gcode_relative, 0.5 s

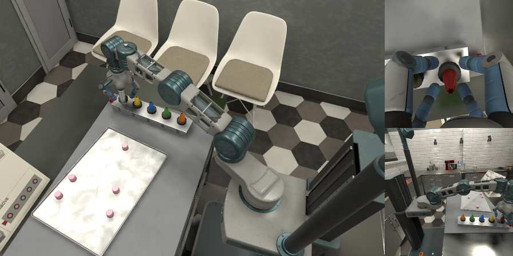R 715 -261 77, 2 -1 -100, 49 -87 2, 53, tips 0 -36 157, 36 0 157, 0 36 157, -36 0 157. Base. Camera 228 496 993, 13 -59 -79, -96 -28 5

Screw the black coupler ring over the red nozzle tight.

G91 G1 X0.1 Y-0.5 Z-0.3 A-0.3 B0.1 C30.6 S44.1
M100 (thumb) 0.0 4.3 0.0
M100 (index) -4.2 0.0 0.1
M100 (middle) 0.0 -4.1 0.0
M100 (ring) 4.4 0.0 -0.1
